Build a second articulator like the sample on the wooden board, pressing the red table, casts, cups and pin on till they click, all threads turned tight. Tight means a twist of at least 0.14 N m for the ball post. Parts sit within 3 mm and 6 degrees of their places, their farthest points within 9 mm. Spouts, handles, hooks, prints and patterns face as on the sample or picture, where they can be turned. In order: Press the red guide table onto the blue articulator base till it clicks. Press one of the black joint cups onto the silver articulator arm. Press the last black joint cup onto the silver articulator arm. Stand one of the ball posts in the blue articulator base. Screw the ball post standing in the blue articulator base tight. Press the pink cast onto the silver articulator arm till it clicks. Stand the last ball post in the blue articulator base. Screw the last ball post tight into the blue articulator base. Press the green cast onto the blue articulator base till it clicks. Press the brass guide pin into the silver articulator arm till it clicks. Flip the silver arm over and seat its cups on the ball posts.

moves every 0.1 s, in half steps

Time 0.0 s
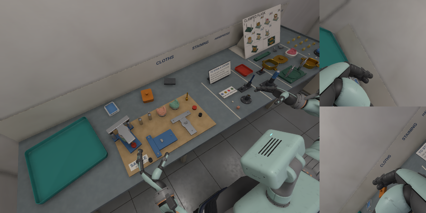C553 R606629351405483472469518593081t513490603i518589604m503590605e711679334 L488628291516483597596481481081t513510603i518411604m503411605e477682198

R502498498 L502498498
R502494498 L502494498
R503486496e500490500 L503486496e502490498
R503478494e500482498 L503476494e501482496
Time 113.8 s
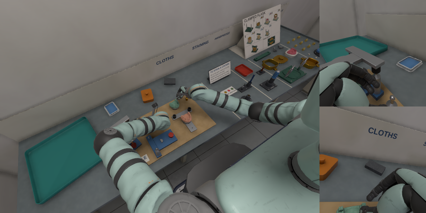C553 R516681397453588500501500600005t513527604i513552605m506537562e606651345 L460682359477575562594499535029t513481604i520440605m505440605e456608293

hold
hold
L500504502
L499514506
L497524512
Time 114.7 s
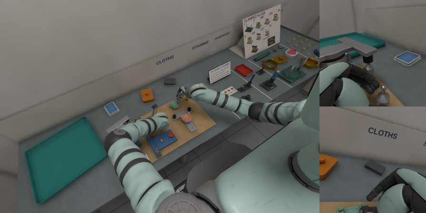C553 R516681397453588500501500600005t513527604i513552605m506537562e606651345 L458691364477575563594500535029t513482604i520440605m505440605e461615295

L499514508t500498500i500502500m500502500
L499508504t500496500i500504500m500504500
L500504500
Lt500497500i500504500m500504500
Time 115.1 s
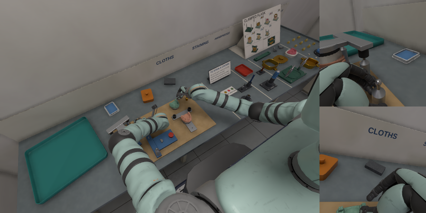C553 R516681397453588500501500600005t513527604i513552605m506537562e606651345 L458694365477575563594500535023t513479604i520443605m505443605e464617296

Lt500497500i500504500m500504500
Li500504500m500504500
Lt500497500i500504500m500504500
Lt499500500i499500500m500499500
L500494498t500494498i499502499m500501499
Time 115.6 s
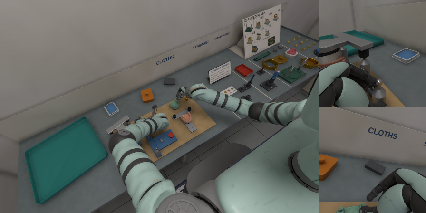C553 R516681397453588500501500600005t513527604i513552605m506537562e606651345 L458694365477574563594499535018t513478604i521447605m505447605e464617296

L500486498t501487496i499505498m500504498
L503474496t502484495i499507497m500507497
L513464476t502486496i499507498
L522460453i499508498
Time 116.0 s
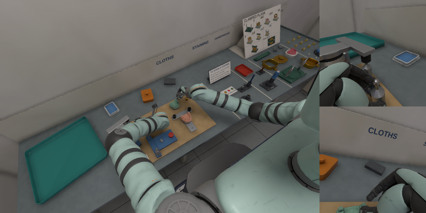C553 R516682397453588500501500600005t513527604i513552605m506537562e606651345 L459690363477575563594499535016t513475603i520447605m506447604e461614295

L534470431
L542486416m499507498
L542496416
L539498427
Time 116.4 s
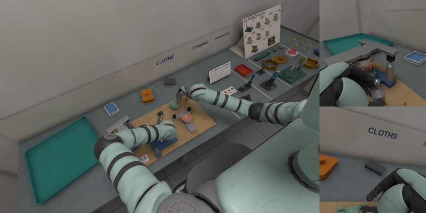C553 R516681397453588500501500600005t513527604i513552605m506537562e606651345 L467686347478574563594499534016t513475604i521447605m505447605e455613290

L528500448
L518500468
L510500483
hold
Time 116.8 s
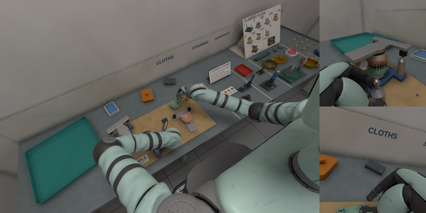C553 R516681397453588500501500600005t513527604i513552605m506537562e606651345 L472686339477574563594499535016t513475604i521447605m505448605e454614288

hold
hold
L502498498498500500500
L502498498494500499500
L502500500490500497500t501488497i498506498m500505498
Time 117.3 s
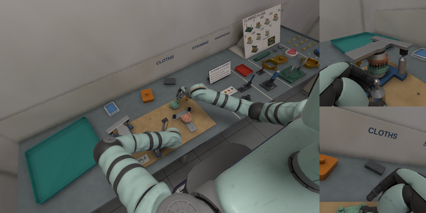C553 R516681397453588500501500600005t513527604i513552605m506537562e606651345 L472687339478576561594500535016t513475604i521447605m505448605e454614288

L502502500488500497500
L502506500
L502506498
L500506498498500500500
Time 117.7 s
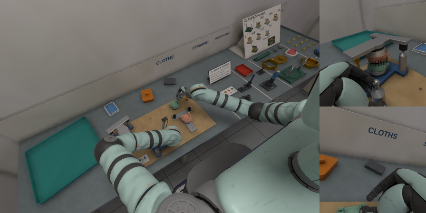C553 R516682397453588500501500600005t513527604i513552605m506537562e606651345 L472689339479580557594501535016t513476604i519447605m505448605e455614289

L500506498t501491498i500505499m500504499
Lt500497499i500502499m500501499
L502496498t500501500i500499500m500499500
Lt500501500i499499500m500499500
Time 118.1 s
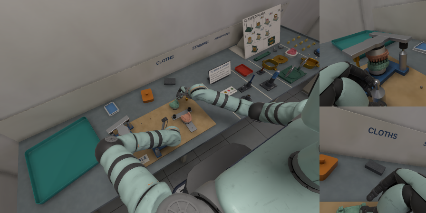C553 R516681397453588500501500600005t513527604i513552605m506537562e606651345 L472690339479580556594501535018t513477604i520446605m505446605e455615289

L502494498t500502500i500498500m500498500
L502494498500496498500t500502500i500498500m500497500
L502496498498492496500t500503500i500497500m500497500
L502496500495484493500t500502500m500497500
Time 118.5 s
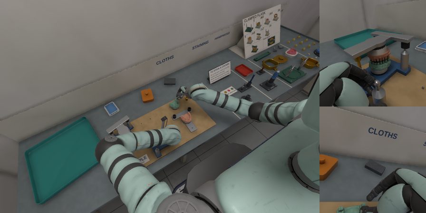C553 R516681397453588500501500600005t513527604i513552605m506537562e606651345 L472689339478581555593500537023t513479604i520444605m505444605e455615289

L502496502493478489500i500498500m500497500
L502496500492474487500
L502496500490472487500
L500496502490470487500
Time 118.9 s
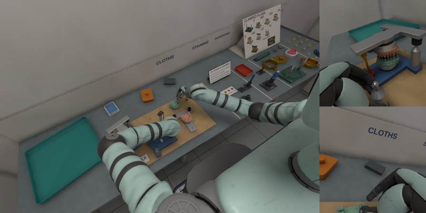C553 R516681397453588500501500600005t513527604i513552605m506537562e606651345 L472689339476587543582494557026t513480604i520442605m505441605e457614291

L500496502490470485500i500499500
L500496500490470485500
L500496500490470485500
L500496500490470485500
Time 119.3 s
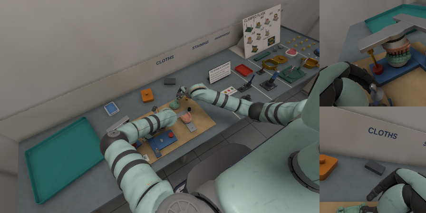C553 R516681397453588500501500600005t513527604i513552605m506537562e606651345 L472689339477592533568491573027t513480604i520441605m505441605e459613293

L500496500490470487500
L500496500490472487500
L500496500490472485500
L500498500490470485500
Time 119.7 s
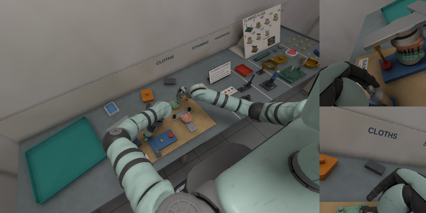C553 R516681397453588500501500600005t513527604i513552605m506537562e606651345 L472689339482597519545491589027t513480604i520441605m505441605e460612295

L498498500490470485500
L498496500490470485500
L500496500490470487500
L500496500490470487500
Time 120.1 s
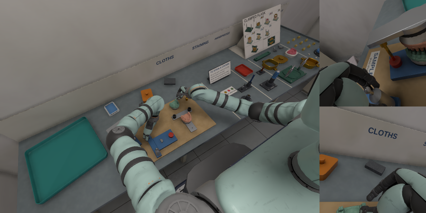C553 R516681397453588500501500600005t513527604i513552605m506537562e606651345 L472689339490599508522494597027t513480604i520441605m505441605e463613297

L498496500490472485500t500498500i500502500m500502500
L498498500492474487500t500496500i500505500m500504500
L500498498493476489500m500504500
L500498498495482493500t500496500i500505500m501505500
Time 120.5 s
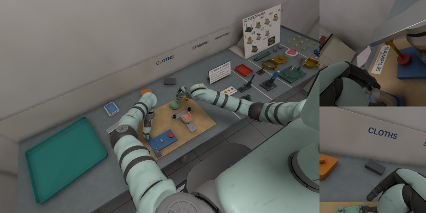C553 R516682397453588500501500600005t513527604i513552605m506537562e606651345 L472690340499600501503499600021t513478604i520445605m505445605e465614298

L500496498497490494500t500501500i500505500m501505500
Li500505500m500505500
Lt500502500i500495500m500495500
Li500493500m500493500
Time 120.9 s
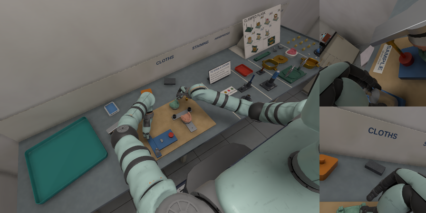C553 R516681397453588500501500600005t513527604i513552605m506537562e606651345 L472689339501600500500500600021t512479604i520446606m505446605e466614299

Li500492499m500493500
Li500497500m500497500
Li500501500
Lm500501500
Li500501500
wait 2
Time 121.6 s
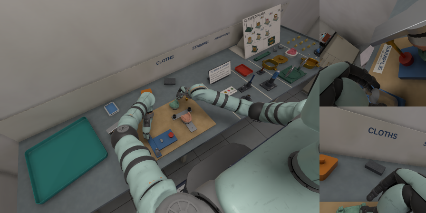C553 R516681397453588500501500600005t513527604i513552605m506537562e606651345 L472689340501600500500500600025t512480604i520442605m505442605e466614299

hold
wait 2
L500498498500476500500
L500498498500450500500
L501498496500426500500
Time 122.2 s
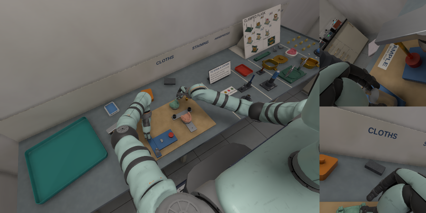C553 R516681397453588500501500600005t513527604i513552605m506537562e606651345 L472690340500600500474500597025t512480604i520442605m505442605e466615298

L501498496500408500500
L500496496500398500500
L500496496500396500500
L500496496500396500500
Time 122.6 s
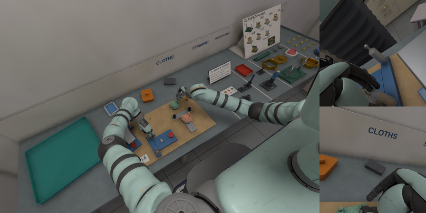C553 R516682397453588500501500600005t513527604i513552605m506537562e606651345 L472690340500600500414500551025t512480604i520442605m506442605e457616290

L500496496500396498500
L502496498500396498500
L502496498500394500500
L502498498502394500500
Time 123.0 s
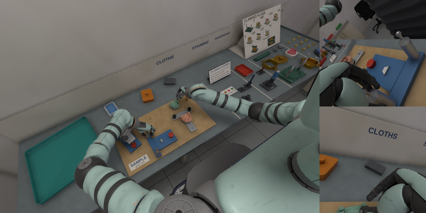C553 R516681397453588500501500600005t513527604i513552605m506537562e606651345 L472689340499600499404499473025t512480604i520442605m506442605e444616273

L502498498502398500500
L502496498502412500500e471466459
L502496498502428500500
L504498498500434500500
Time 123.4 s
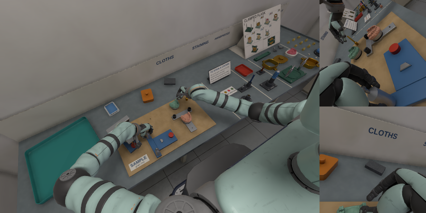C553 R516681397453588500501500600005t513527604i513552605m506537562e606652345 L471690339500600499439499421025t512480604i520442605m506442605e438609263

L506496497500436500500e492486487
L508496497500438498500e501546458
L504496498502438500500e510574450
L500496498502426502500
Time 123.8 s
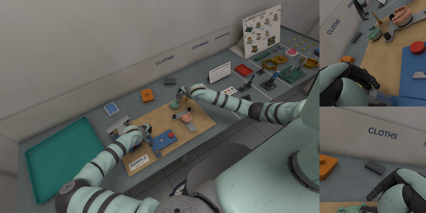C553 R516681397453588500501500600005t513527604i513552605m506537562e606651345 L472689339501600499483499401025t512480604i520442605m506442605e438614256

L500498500500408502500
L498498502500398502500t500495500i500505500
L500496502500394502500
L502496500500406502500i500505500
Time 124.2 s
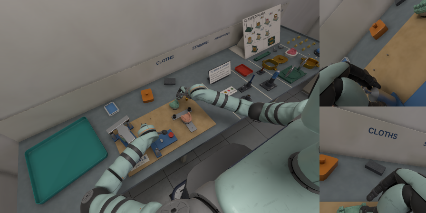C553 R516681397453588500501500600005t513527604i513552605m506537562e606651345 L472689340502600500556499417020t512476604i520445606m506442605e446632255

L502498498500426504500t500496500i500500499
L501498496499454504500t501499500i500502500m500501500e535532522
L501498496498480502500t501494498i499504499m500503499
L502498498498508500500t502491497i499507498m500505498
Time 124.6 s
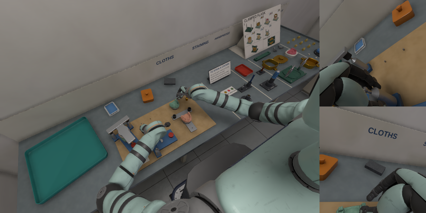C553 R516681397453588500501500600005t513527604i513552605m506537562e606651345 L472689340501600500576499435017t512474604i520445606m506444605e454640258

L500500498500534500500t501495499i499505499m500503499
L500498498500560500500t501495499i499506499
L502498498500586500500t500493498i499506499m500502500
L502498498500600500500t500491497i499507498e443422483
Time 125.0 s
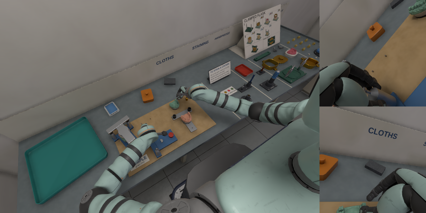C553 R516681397453588500501500600005t513527604i513552605m506537562e606651345 L472689340500600499534500406016t513474604i520446606m505445605e446631254

L501500496500606498500t500490497i499507498m500503499
L502498498500598498500t501490497i499508497m500504498
L502496498500580498500t501489497m500506498
L504498498500568498500t502489497e486416550
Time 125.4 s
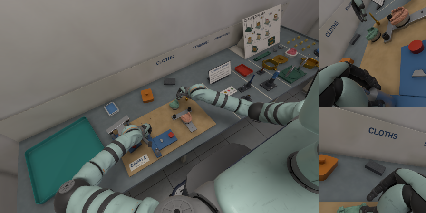C553 R516682397453588500501500600005t513527604i513552605m506537562e606652345 L472690339500600499467499406015t511473604i520447605m505444604e438614257

L502498498500562500500t502492498i499506498m500504499e496434551
L498496500500562500500t503493498i499505499e507496521
L500496500500564500500t502492498
L502496498502570498500t500490497i499507498
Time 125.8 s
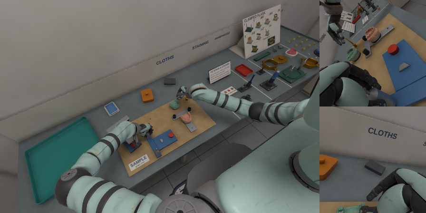C553 R516681397453588500501500600005t513527604i513552605m506537562e606651345 L471689339499600499427499432015t514473604i520446605m505445605e438609263

L504498498500584498500t500488497i499508498m500505499
L504498500500598498500
L504496500502604500500t500489497m500505498
L506496497502606500500
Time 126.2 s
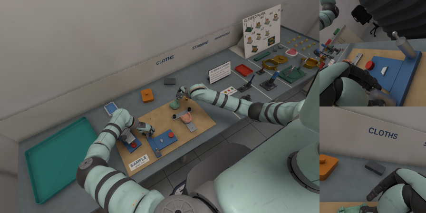C553 R516682397453588500501500600005t513527604i513552605m506537562e606651345 L471689339501600500400501499015t512474604i521448605m505445605e445617273

L506498497500606500500
L506498497500604502500
L506498497500604502500e566494579
L506498497500606502500
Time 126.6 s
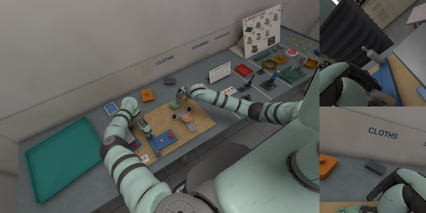C553 R516682397453588500501500600005t513527604i513552605m506537562e606652345 L471690340502600501429501571015t513475604i520449605m505446604e458617290

L506496497500606502500t501487496i499504499m500503499
L505496495500602504500t501490497i499503499m500502499
L503498496500584504500t500496499i500501500m500501500
L503498496498560502500t499500500i500500499m500499500
